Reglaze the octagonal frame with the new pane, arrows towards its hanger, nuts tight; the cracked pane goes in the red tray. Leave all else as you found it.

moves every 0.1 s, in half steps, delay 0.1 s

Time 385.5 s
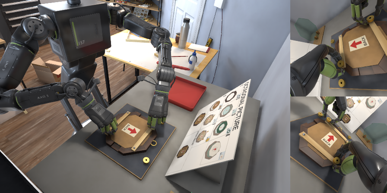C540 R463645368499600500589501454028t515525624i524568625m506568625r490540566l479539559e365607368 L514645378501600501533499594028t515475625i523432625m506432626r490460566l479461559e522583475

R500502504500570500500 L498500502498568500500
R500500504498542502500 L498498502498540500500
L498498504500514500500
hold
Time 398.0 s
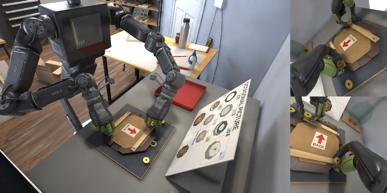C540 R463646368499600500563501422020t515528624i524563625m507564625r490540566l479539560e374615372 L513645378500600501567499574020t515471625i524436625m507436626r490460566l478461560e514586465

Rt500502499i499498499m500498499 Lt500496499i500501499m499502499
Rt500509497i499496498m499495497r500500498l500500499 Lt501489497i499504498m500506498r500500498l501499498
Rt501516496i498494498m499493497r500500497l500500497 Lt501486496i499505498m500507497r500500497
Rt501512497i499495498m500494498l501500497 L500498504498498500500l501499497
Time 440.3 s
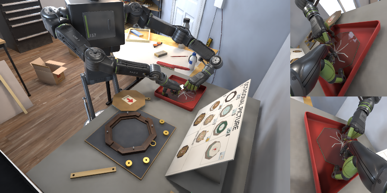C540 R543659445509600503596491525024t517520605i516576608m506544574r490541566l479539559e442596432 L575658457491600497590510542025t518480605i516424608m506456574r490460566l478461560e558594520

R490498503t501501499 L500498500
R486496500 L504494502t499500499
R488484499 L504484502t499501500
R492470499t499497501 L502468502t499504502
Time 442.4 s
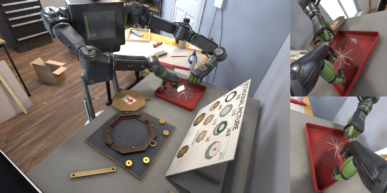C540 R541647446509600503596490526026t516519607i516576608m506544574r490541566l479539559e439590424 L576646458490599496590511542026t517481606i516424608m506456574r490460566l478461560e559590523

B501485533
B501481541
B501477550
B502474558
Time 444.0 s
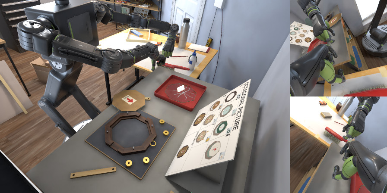C540 R521647505504600509550490586026t516519607i516576608m506544574r490541566l479539559e464590418 L538646539496599490534511593026t517481606i516424608m506456574r490460566l478461560e483590573

B502473561
B502476554
R496496500500500498500 B501480546
B501483538
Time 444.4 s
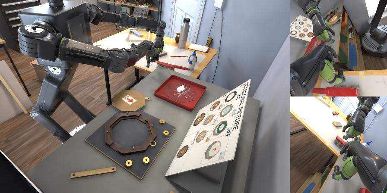C540 R511647516503600510534490593026t516519607i516576608m506544574r490541566l479539559e470590420 L522646552498599490517510598026t517481606i516424608m506456574r490460566l478461560e460590575

B501487529
B500491520
B500496510
hold
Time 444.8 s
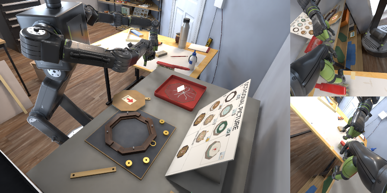C540 R506647520503599510527490596026t516519607i516576608m506544574r490541566l479539559e473590421 L514646556498599490509510599026t517481606i516424608m506456574r490460566l478461560e449590575

hold
hold
hold
hold
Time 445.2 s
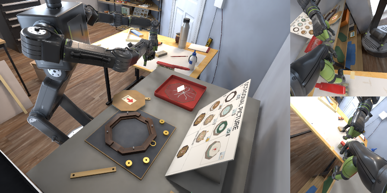C540 R506647520503599510527490596026t516519607i516576608m506544574r490541566l479539559e473590421 L514646557498599490509511599026t517481606i516424608m506456574r490460566l478461560e448590575

hold
hold
hold
R498490464500508500500t501505500i501495500e506512464 L498496486500498500500
R502482424500518500500e512514423 L499494472500496500500
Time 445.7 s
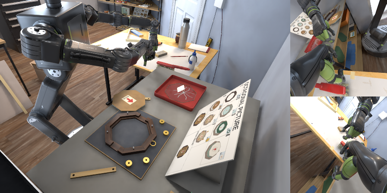C540 R506647520503599510527490596026t516519607i516576608m506544574r490541566l479539559e474590421 L514646557498599490509510599026t517481606i516424608m506456574r490460566l478461560e448590575

R508476392500524502500i501495500 L498492460502494500500
R505474378500528502500i500495500 L499490456502494500500
R506474374500530502500i500496500 L497494453502494500500
R505474376500530502500t500502500 L497492451502492500500
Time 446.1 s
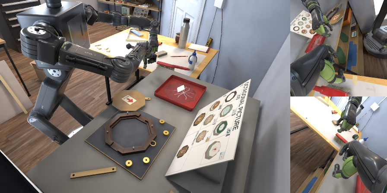C540 R507643499504599509542490590018t517523607i517569608m506544574r490541566l479539559e476592399 L514645549498600491506509599026t517481606i516424608m506456574r490460566l478461560e446590576

R506474374498530504500t500503500e485488392 L500492448500492498500
R506474372498530504500t500501499i500498499r500500499e479484397 L500492446500492498500
R508474372498530504500t500506498i501492497m500500497r500500498l500500498e471482398 L498492443502492500500
R508472372500528502500t500502499i500497499m500500499r500500499l501500500e462484403 L500492442502492500500
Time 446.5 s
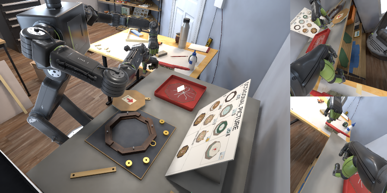C540 R509638473504600508561491578014t517526606i517567608m506544574r490541566l479539559e472590375 L514644539499600492500508600026t517481606i516424608m506456574r490460566l478461560e445591576

R508472372500528502500t501507498i501495498m500500498r500500498l500500499e458480409 L500492442500492500500
R506476374498530504500t500498501i499505502m500500502r500500501l500500501e453478414 L500492444500492500500
R508474374498530504500l500500501e448478420 L498492445502492500500
R508474374498530504500e442476421 L500492446502492500500
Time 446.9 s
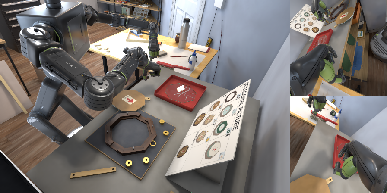C540 R510633449505600507575492565007t517531605i518562606m506543572r490540565l479539558e462586354 L514643528499600493495507600026t517481606i516424608m506456574r490460566l478461560e446591576

R508474374500530502500i500501500e439472429 L500492444502492500500
R506474374500530502500 L500492444502492500500
R508472372498530502500 L498492443500492498500
R508472374498530502500 L498492443500492498500
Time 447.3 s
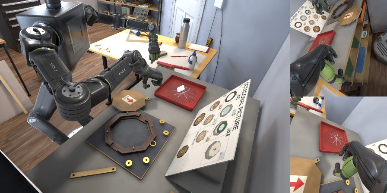C540 R512627418504600506589494544013t517527606i517567608m506543574r490540566l479539559e448581339 L515642515499600495488505599026t517481606i516424608m506456574r490460566l478461560e448592574

R506472374500530502500 L500492444502492500500
R506474374500528502500 L502492446502492500500
R508474374498528502500 L500494446502492500500
R507474376498530502500 L498494445500492500500
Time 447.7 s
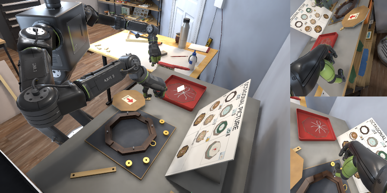C540 R514621391504600504597495524013t517527606i517566608m506543574r490540566l479539559e433576329 L515641503500600496482504598026t517481606i516424608m506456574r490460566l478461560e452594571

R507472376500530502500e454476481 L500492446500492500500e524500482
R507474376500530502500e459476486 L500492446502492500500e526500481
R507472376498530502500 L500492446502492500500
R507472376498530502500 L500492446502492500500
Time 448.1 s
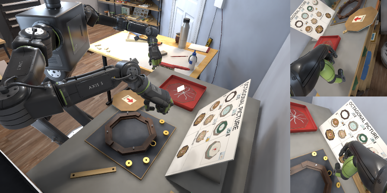C540 R515616364503600503600497502013t517527606i517566608m506543574r490540566l479539559e422571324 L515640491500600497476503597026t517481606i516424608m506456574r490460566l478461560e456595567

R507472378498530502500 L500492448500492498500
R507472376498530502500 L500494448500492498500
R507472376500530502500 L500494448502492500500
R507472376500530502500 L500492446502492500500
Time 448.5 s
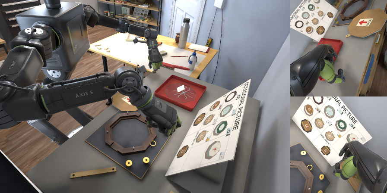C540 R517611337502600501598498479013t517527606i517567608m506543574r490540566l479539559e417569323 L515639480500600498470502595026t517481606i516424608m506456574r490460566l478461560e462597561

R507472376498530502500 L500492448502492500500
R507472376496530502500 L499494452500492500500
R507472378498530502500e533488508 L501494456500492500500
R507474380498530500500 L500494460500494500500
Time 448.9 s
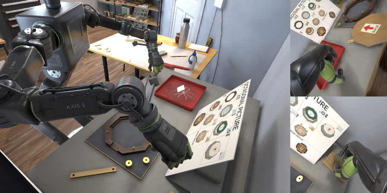C540 R518606309500600501591500458013t517527606i517567608m506543574r490540566l479539559e420569323 L516638468500600500464500593026t517481606i516424608m506456574r490460566l478461560e467598553

R506492386496528500500 L500494466502496498500
R507514400496524502500 L497496472502496498500
R505534438498516502500 L498496478500496500500
R500544478 L498496484
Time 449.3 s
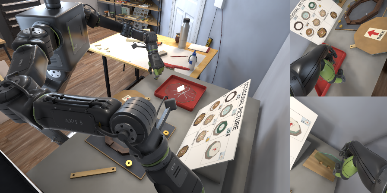C540 R519605284499600501581501441013t517527606i517566608m506543574r490540566l479539559e430567327 L516637460500600501461499592026t517481606i516424608m506456574r490460566l478461560e471599547

R498532500 L497496494500498500500
hold
hold
L500498502
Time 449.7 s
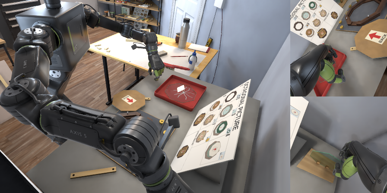C540 R520611281499600500579501438013t517527606i517566608m506543574r490540566l479539559e431569327 L516637457500600501459499591026t517481606i516424608m506456574r490460566l478461560e472599546

hold
R500498502
L500498504
L499498506
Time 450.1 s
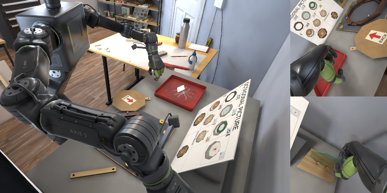C540 R520612281499600500579501438013t517527606i517566608m506543574r490540566l479539559e431569327 L516637457500600501459499591026t517481606i516424608m506456574r490460566l478461560e472599545

hold
hold
hold
R502510496498494500500
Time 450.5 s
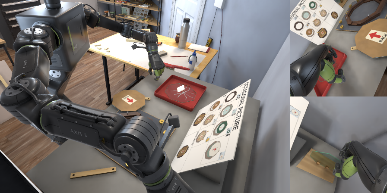C540 R520611281499600500579501439013t517527606i517566608m506543574r490540566l479539559e431569327 L516637458500600501459499591026t517481606i516424608m506456574r490460566l478461560e472599546

R509522493498490500500
R506528497500492500500
R502524500
R498512502
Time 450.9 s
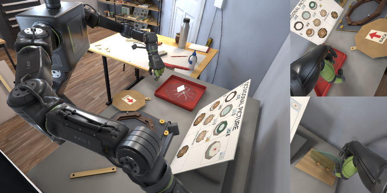C540 R521617280498600500582501443013t517527606i517566608m506543574r490540566l479539559e434571328 L516637458500600501459499591026t517481606i516424608m506456574r490460566l478461560e472599546

R496500504 L498498502
R496496504
hold
Rt500505500i500495500
hold
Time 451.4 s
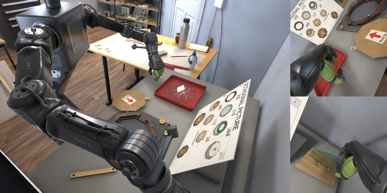C540 R521618280499600499582501443013t517527606i517566608m506543574r490540566l479539559e433571328 L516637458500600501459499591026t517481606i516424608m506456574r490460566l478461560e472599546

Rt501504500i501495500
Rt501502500i501495500
Ri500495500
Rt500502500i500495500
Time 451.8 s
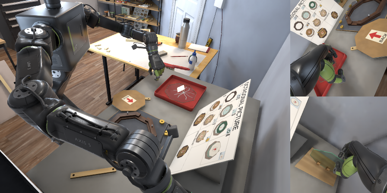C540 R521618280499600500582501443005t518532606i518561608m506543574r490540566l479539559e434571328 L516637458500600501459499591026t517481606i516424608m506456574r490460566l478461560e472599546

Rt500503500i501495500
Rt500504500i501495500
Rt500504500i501495500
hold
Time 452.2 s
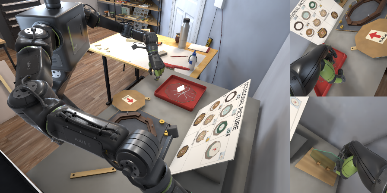C540 R521618280499600500582501443000t518535606i519554608m506543574r490540566l479539559e433571328 L516637458500600501459499591026t517481606i516424608m506456574r490460566l478461560e472599546

Rt500503500
Rt500501498i500498498
Rt500506496i501492495m500500497r500500498l500500498
Rt501511492i502487491r500500497l501500497
Rt502513492i503487491m500500497
R498492504t502515492i503486491m500500497r500500497l501501497
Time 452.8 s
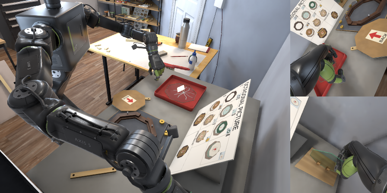C540 R521618280499600500582501443000t518537606i519551607m506544572r490540564l479539558e433572328 L516637458500600501459499591026t517481606i516424608m506456574r490460566l478461560e472599546

R498486504m500500497r500500497
R498476504t502515491m500500497l500500498
R498468504i503486490m500500497r500500497l500500498
R496458504
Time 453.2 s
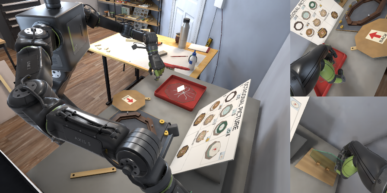C540 R521616280499600499582501443000t518537606i519550608m507544569r490540561l479540555e434571328 L516637458500600501459499591026t517481606i516424608m506456574r490460566l478461560e472599546

R496452504m500500497r500501497l500501498
R496450504
R498456504m500500497l500501498
R498462502i503486489m500501498r499501498
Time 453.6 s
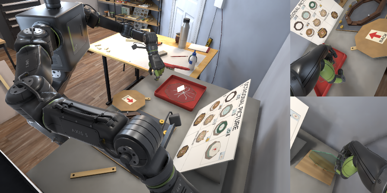C540 R521607280499600499582501443000t518538606i519550608m507544565r490541558l479540552e434568328 L516637458500600501459499591026t517481606i516424608m506456574r490460566l478461560e472599546

R498472502
R498484504
hold
hold
